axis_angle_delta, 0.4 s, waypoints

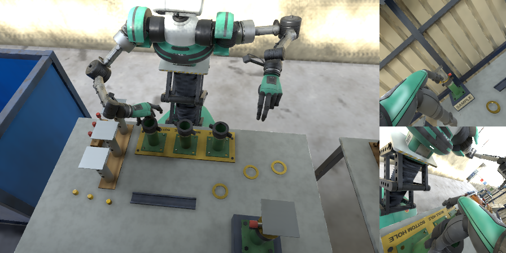R 416 -109 181, -15 20 -97, -58 77 25, 96, tips 15 -18 120, 24 106 124, 7 106 125, -10 40 66, -22 39 60. L 491 371 392, 48 -4 -88, -87 8 -48, 95, tips 15 8 124, 23 -102 126, 6 -102 125, -10 -40 66, -22 -39 59. Base. Camera 1081 197 1074, -58 -9 -81, -14 99 -1

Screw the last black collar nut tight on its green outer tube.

right position: 1.3 0.3 -0.1; rotation: -0.76 -0.61 0.22 5.4; gripper: 9.4; thumb: 0.0 1.2 0.5; index: 0.0 -0.8 0.1; middle: 0.0 -0.7 0.0; ring: 0.0 0.0 0.0; little: 0.0 0.0 0.0
left position: 0.0 0.0 0.0; gripper: 9.5; thumb: 0.1 0.0 0.0; index: 0.0 0.0 0.0; middle: -0.1 0.0 0.0; ring: 0.0 0.0 0.0; little: 0.0 0.0 0.0
base: 0.0 0.0 0.0
